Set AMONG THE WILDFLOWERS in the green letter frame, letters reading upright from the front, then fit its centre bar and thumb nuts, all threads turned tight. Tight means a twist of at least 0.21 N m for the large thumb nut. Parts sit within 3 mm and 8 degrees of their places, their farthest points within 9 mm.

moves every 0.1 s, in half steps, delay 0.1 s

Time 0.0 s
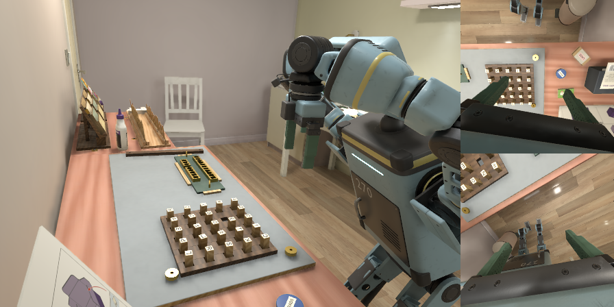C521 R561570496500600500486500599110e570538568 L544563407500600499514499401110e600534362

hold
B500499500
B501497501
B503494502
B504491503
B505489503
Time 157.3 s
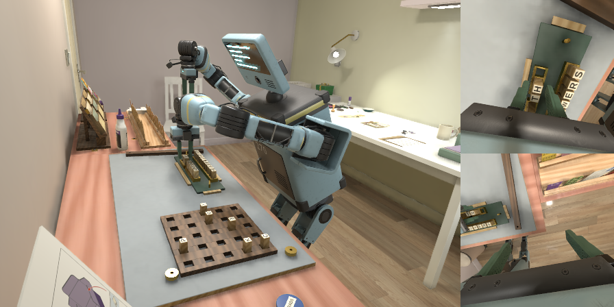C521 R454570616500600500461500592110e483551678 L461619547499600500592501538033e508564486

L531474429500476500500e534474432
L538486411500454500500e542474421
L541496408501436499500
L540500409501428499500
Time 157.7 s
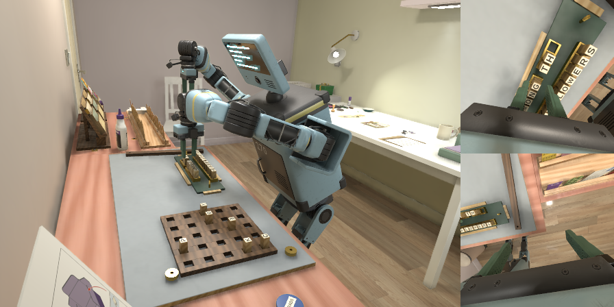C521 R454570616500600500461500592110e483551678 L468614531499600500579501561033e514559474

L538502411500424497500
L540500409499422499500
L540502407499420499500
L538500408500422500500e569488439
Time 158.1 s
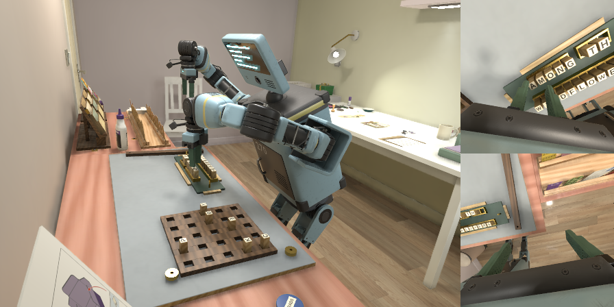C521 R454570617500600500461500592110e483551678 L476614511499600500533500594033e526557457

L540502409500422500500
L540500409500422500500
L540502409500422497500
L538500408500422497500
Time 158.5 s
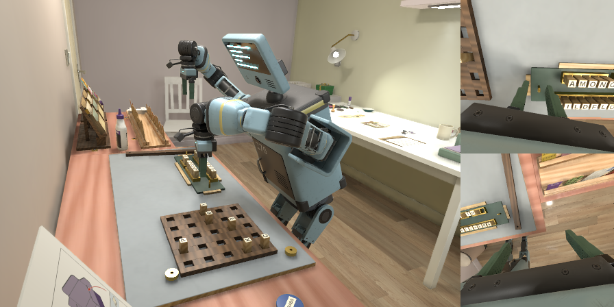C521 R454570617500600500461500592110e483551678 L485614491499600500474500597033e542556444

L538500408499422499500
L540502409500422500500e576506466
L540502409500422500500
L540500409499422499500
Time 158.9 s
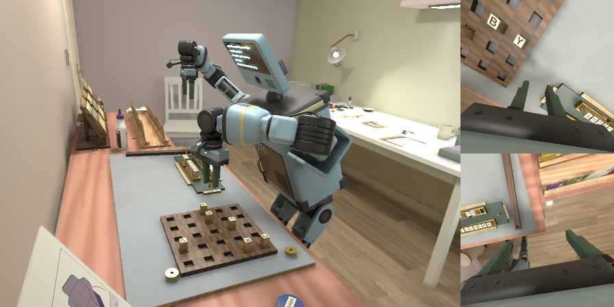C521 R454570616500600500461500592110e483551678 L494615471499600501424499565033e559558434

L538502408499422499500
L538502408499422499500
L541502408499424499500
L541504411499426499500
